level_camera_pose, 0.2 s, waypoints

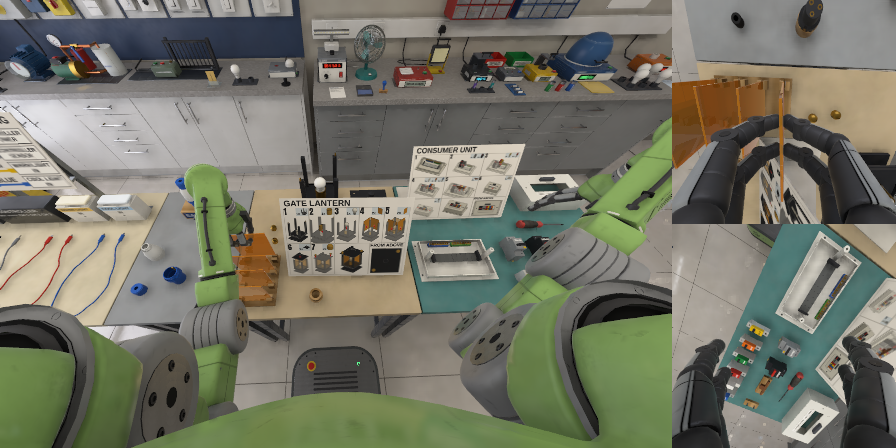R 588 478 322, 0 100 0, -55 0 84, 126, tips 18 -74 147, 18 74 147, -18 74 147, -18 -74 147. L -289 613 357, 0 100 2, -5 -2 100, 0, tips 18 4 145, 18 -10 144, -18 -9 144, -18 5 143. Base. Head -2 56. Camera 795, 0 83 56, 100 0 0
R647619330500600500445500584126t500500500i500500500m500500500r500500500 L428653339500600502495498600000t500500500i500500500m500500500r500500500 B500500500 E500500

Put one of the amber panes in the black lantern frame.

R647620331 L428649340500600500486500599000t500488493i500516492m500516492r500489495 B499500500
